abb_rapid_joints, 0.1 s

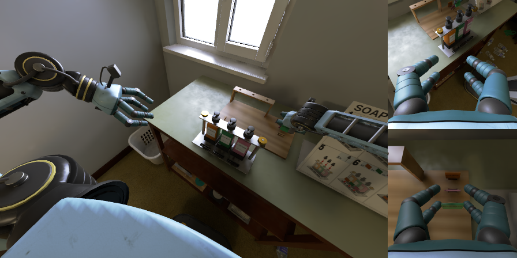R joints 101 31 -118 86 -125 54 -6, 669 -179 92, 67 -12 -73, -18 -98 0, 41, tips 18 -29 131, 19 29 131, -19 30 131, -19 -30 131. L joints 83 129 -70 139 -41 59 -138, 329 302 251, 47 -60 -64, -78 -62 1, 49, tips 18 33 131, 19 -32 131, -19 -33 131, -19 33 131. Torso joints 597. Base. Camera 122 35 533, 57 28 -77, 44 -90 0
T_ROB_R: MoveAbsJ [101.3,30.8,-118.5,85.7,-124.6,54.4,-5.7], vmax, fine, tool0;
T_ROB_R: g_MoveTo 41.4;
T_ROB_R: Set_thumb [18.5,-28.9,131.2];
T_ROB_R: Set_index [18.6,28.7,131.0];
T_ROB_R: Set_middle [-18.6,29.7,131.5];
T_ROB_R: Set_ring [-18.6,-29.7,131.5];
T_ROB_L: MoveAbsJ [83.0,129.0,-70.0,138.8,-40.6,59.1,-138.3], vmax, fine, tool0;
T_ROB_L: g_MoveTo 49.5;
T_ROB_L: Set_thumb [18.3,33.3,130.7];
T_ROB_L: Set_index [18.6,-32.4,130.8];
T_ROB_L: Set_middle [-18.6,-33.0,131.0];
T_ROB_L: Set_ring [-18.6,32.8,130.7];
Set_torso [597.4];
Set_base [0.0,0.0,0.0];

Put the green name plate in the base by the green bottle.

T_ROB_R: MoveAbsJ [108.2,36.3,-116.3,97.7,-120.2,61.2,-6.8], vmax, fine, tool0;
T_ROB_R: g_MoveTo 41.6;
T_ROB_R: Set_thumb [18.5,-29.3,130.6];
T_ROB_R: Set_index [18.6,28.2,130.3];
T_ROB_R: Set_middle [-18.6,25.7,131.4];
T_ROB_R: Set_ring [-18.6,-25.8,130.7];
T_ROB_L: g_MoveTo 50.2;
T_ROB_L: Set_thumb [18.2,32.9,130.1];
T_ROB_L: Set_index [18.6,-33.6,130.1];
T_ROB_L: Set_middle [-18.6,-33.6,131.1];
T_ROB_L: Set_ring [-18.6,33.0,130.6];
Set_base [0.1,0.0,0.0];
